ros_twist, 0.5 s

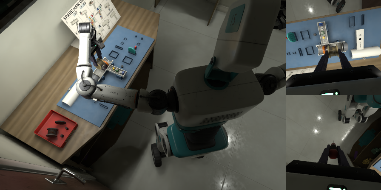R 331 -359 290, 0 0 -100, 20 98 1, 29. L 468 501 156, 0 -1 -100, -79 61 -1, 41. Base. Camera -255 363 1091, 43 -8 -90, -19 -98 0

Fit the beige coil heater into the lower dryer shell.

right_twist: {linear: {x: 0.000, y: 0.000, z: 0.000}, angular: {x: 0.00, y: 0.00, z: 0.00}}
right_gripper: {position: 0.000}
left_twist: {linear: {x: -0.006, y: 0.017, z: -0.121}, angular: {x: 0.00, y: 0.00, z: 0.00}}
left_gripper: {position: 0.031}
cmd_vel: {linear: {x: 0.000, y: 0.000}, angular: {z: 0.000}}
